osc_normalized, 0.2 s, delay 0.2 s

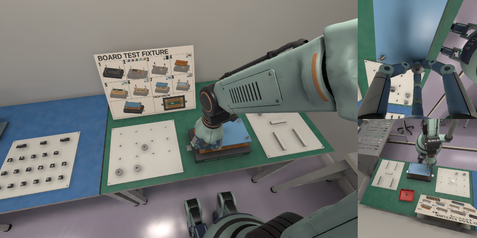R 277 60 117, -1 0 -100, -97 26 0, 21, tips 0 -18 146, 16 10 146, -17 10 146. Base. Head -10 56. Camera 51 198 643, 55 -10 -83, -17 -98 0

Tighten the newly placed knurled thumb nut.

[0.000, 0.000, 0.000, -0.007, 0.000, -0.671, 0.91, 0.000, 0.000, 0.000, 0.000, 0.000, 0.000, 0.000, 0.000, 0.000, 0.000, 0.000, 0.000, 0.000, 0.000]
